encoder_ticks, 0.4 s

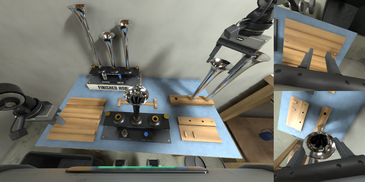R joints 104 65 -91 96 -83 101 -91, 440 -350 285, 0 0 -100, 84 54 0, 79. L joints 98 97 -120 132 -106 74 -141, 263 364 98, 0 0 -100, -2 100 0, 36. Torso joints 458. Base. Head 0 52. Camera 116 0 517, 62 0 -78, 0 -100 0
3229,2785,1013,3145,1105,3197,1018,79,3161,3149,678,3552,838,2888,446,36,458,0,0,2048,2048,2635

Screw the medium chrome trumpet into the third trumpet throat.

3279,2744,1055,3250,1181,3251,837,73,3160,3148,676,3551,836,2885,447,36,459,0,0,2048,2048,2634
